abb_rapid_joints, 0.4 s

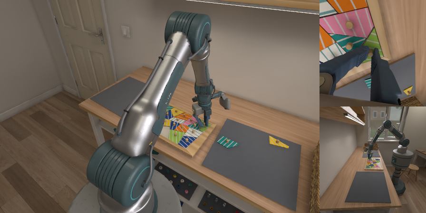R joints 10 48 101 -16 24 147, 609 -129 869, 12 -14 -98, 60 -78 18, 12. Torso joints 243. Base. Camera -176 -191 1580, 72 30 -62, 38 -92 -1
MoveAbsJ [9.8,47.6,101.0,-16.5,24.1,147.0], vmax, fine, tool0;
g_MoveTo 11.6;
Set_torso [243.4];
Set_base [0.0,0.0,0.0];

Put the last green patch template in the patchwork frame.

MoveAbsJ [9.8,47.7,101.3,-17.0,23.4,147.5], vmax, fine, tool0;
g_MoveTo 26.5;
